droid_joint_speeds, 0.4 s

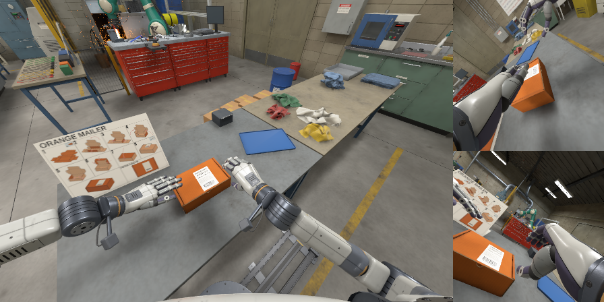R joints 9 36 -43 134 -10 -38 42, 464 -30 1000, 59 39 -71, 59 39 71, 60, tips 15 9 124, 21 84 125, 4 84 125, -12 84 122, -28 87 110. L joints 8 85 -40 133 54 -18 10, 392 222 932, 19 -20 -96, -66 70 -28, 30, tips 56 -104 74, 27 -144 96, 5 -155 100, -18 -145 97, -40 -125 83. Torso joints 744. Base. Head -2 45. Camera 131 -3 1458, 71 -3 -70, -4 -100 0

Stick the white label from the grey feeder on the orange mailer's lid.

[0.00, 0.00, 0.00, 0.00, 0.00, 0.00, 0.00, 0.38, 0.000, 0.000, 0.000, 0.000, 0.000, 0.000, 0.000, 0.000, 0.000, 0.000, 0.000, 0.000, 0.000, 0.000, 0.000, -0.05, 0.32, -0.02, 0.06, 0.15, 0.21, -0.03, 0.68, 0.000, 0.000, 0.000, 0.000, 0.000, 0.000, 0.000, 0.001, 0.002, 0.000, 0.000, 0.000, 0.000, 0.000, 0.000, 0.000, 0.000, 0.000, 0.000, 0.00, 0.00]
